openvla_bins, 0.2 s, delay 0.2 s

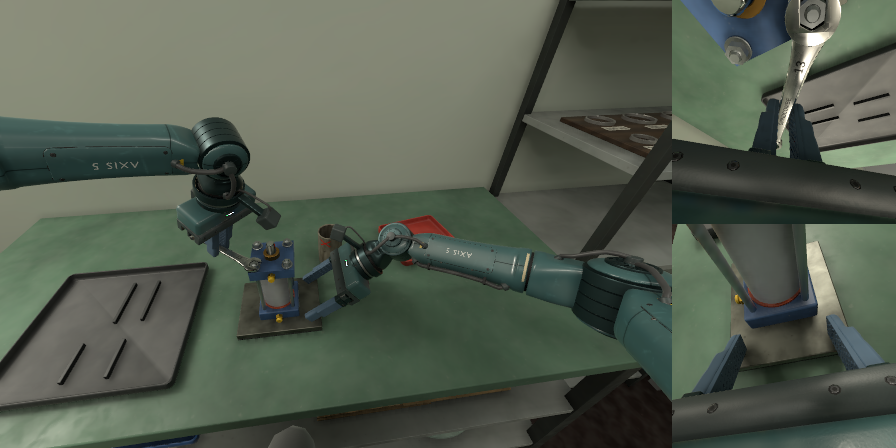R -51 146 589, -80 54 27, -13 -60 79, 85. L -210 39 515, -30 64 70, -54 49 -68, 12. Base. Camera 501, 0 -80 -60

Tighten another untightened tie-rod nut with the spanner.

128 128 128 128 128 128 198 135 124 133 128 150 144 1 128 128 128
